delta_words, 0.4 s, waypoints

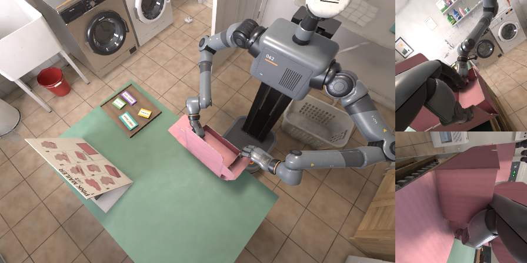R -38 1102 447, -48 69 -54, 74 -1 -67, 0, tips 14 38 122, 24 51 125, 6 52 124, -13 52 120. L 241 959 323, -28 93 25, 72 38 -58, 46, tips 17 -16 124, 26 -78 125, 6 -78 124, -15 -78 121. Base. Camera 1124, -1 91 42, 100 1 0

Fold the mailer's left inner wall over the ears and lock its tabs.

R left 1 down 12 away 2 tipleft 1t506527488i499482492m500494497r500499500 L right 38 down 23 near 72 tipnear 2 cw 1 tipleft 4 close 1t500500500i500500500m500500500r500500500 B500500500
